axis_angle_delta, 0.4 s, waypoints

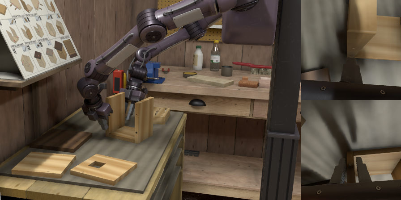R 536 -50 62, 12 45 -89, -96 27 0, 22. L 577 99 61, -14 -48 -87, -96 27 0, 0. Base. Camera 19 1569 595, 24 -94 -26, -97 -25 2

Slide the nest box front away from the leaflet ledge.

right position: -0.3 -1.2 1.2
left position: -2.2 7.4 0.9; rotation: 0.95 -0.13 0.29 7.6; gripper: 5.2
base: 0.0 0.0 0.0
